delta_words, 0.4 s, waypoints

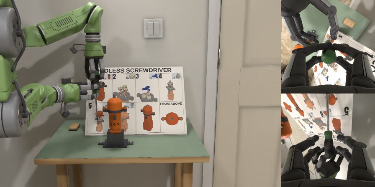R -200 219 1085, 57 7 82, -82 0 57, 47, tips 18 -32 147, 18 31 147, -18 31 147, -18 -31 147. L -183 186 1110, 0 100 1, -39 0 92, 10, tips 19 15 131, 18 -10 132, -18 -12 131, -18 10 132. Base. Camera 418, 0 21 98, 100 1 0

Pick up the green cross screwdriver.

R left 28 up 4 near 41 tipaway 0 open 1t500500500i500500500m500501500r500500500 L right 8 up 20 near 16 ccw 17 close 10t500487492i500520485m500519488r500480487 B500500500
